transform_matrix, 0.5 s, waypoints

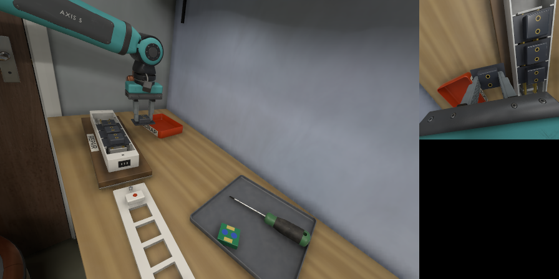R 665 224 108, 0 0 -100, -98 -20 0, 39. Camera 584 -435 389, 43 78 -45, 90 -39 19
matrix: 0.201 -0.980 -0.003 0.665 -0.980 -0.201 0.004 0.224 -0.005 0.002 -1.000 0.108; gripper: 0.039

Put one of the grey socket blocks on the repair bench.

matrix: 0.201 -0.980 0.002 0.680 -0.980 -0.201 0.000 0.216 0.000 -0.002 -1.000 0.026; gripper: 0.033
